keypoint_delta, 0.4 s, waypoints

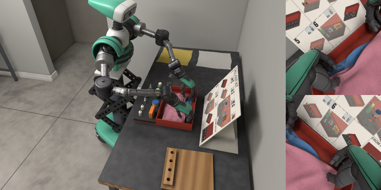R 190 932 945, 1 100 9, 99 0 -10, 24, tips 15 28 124, 21 65 126, 4 68 126, -12 66 122, -28 68 109. L 234 933 1126, -5 100 -7, -90 -1 44, 22, tips 15 -28 124, 21 -65 126, 4 -65 125, -13 -66 121, -27 -67 110. Base. Camera 975, -3 63 78, 100 5 0

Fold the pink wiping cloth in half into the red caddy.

R505480498497500501506500500t500500500i500500500m499502500r500500500l500500500 L510481498506501496498500500t500501500i500500500m500499500r500500500l500500500 B500500500
